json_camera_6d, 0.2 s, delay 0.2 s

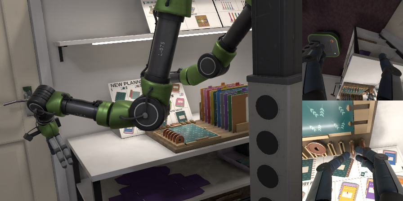R 36 103 1663, -11 91 39, -90 7 -42, 12, tips 0 -15 145, 12 15 147, -12 14 146. L -319 196 1152, 25 92 31, -56 -12 82, 126, tips 0 75 145, 12 -74 147, -12 -74 147. Base. Camera 1295, -8 -98 -21
{"right": {"position": [0.036, 0.103, 1.663], "rotation": [0.413, 0.402, -0.817, -0.904, 0.073, -0.421], "gripper": 0.012, "thumb": [0.000, -0.015, 0.145], "index": [0.012, 0.015, 0.147], "middle": [-0.012, 0.014, 0.146]}, "left": {"position": [-0.319, 0.196, 1.152], "rotation": [-0.793, 0.378, -0.478, -0.555, -0.124, 0.822], "gripper": 0.126, "thumb": [0.000, 0.075, 0.145], "index": [0.012, -0.074, 0.147], "middle": [-0.012, -0.074, 0.147]}, "base": [0.000, 0.000, 0.000]}

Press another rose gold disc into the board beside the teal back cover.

{"right": {"position": [0.036, 0.109, 1.664], "rotation": [0.414, 0.402, -0.817, -0.903, 0.072, -0.423], "gripper": 0.011, "thumb": [0.000, -0.015, 0.145], "index": [0.012, 0.012, 0.147], "middle": [-0.012, 0.012, 0.146]}, "left": {"position": [-0.319, 0.196, 1.152], "rotation": [-0.792, 0.379, -0.478, -0.555, -0.124, 0.822], "gripper": 0.126, "thumb": [0.000, 0.076, 0.145], "index": [0.012, -0.074, 0.147], "middle": [-0.012, -0.074, 0.147]}, "base": [0.000, 0.000, 0.000]}
